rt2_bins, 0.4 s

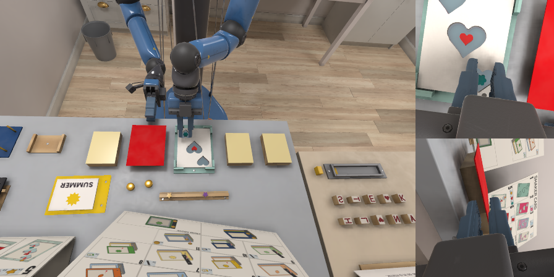R 475 -142 888, 100 0 0, 0 0 100, 14. L 544 -25 903, 46 1 -89, 0 -100 -1, 19. Base. Camera 869 -24 1459, -47 11 -87, 4 99 10

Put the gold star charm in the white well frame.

0 128 128 128 128 128 128 217 191 114 134 128 128 128 197 128 128 128
